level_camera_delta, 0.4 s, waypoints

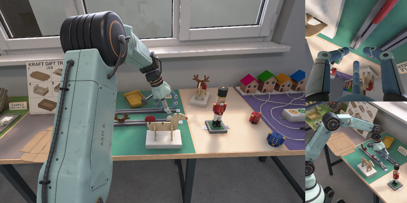R 56 456 648, 35 94 0, 1 0 100, 40, tips 0 -28 147, 25 14 147, -24 14 146. Base. Camera 537, -3 53 85, 100 5 0

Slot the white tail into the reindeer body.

R501506501500500499500t500500500i500499500m499500500 B500500500
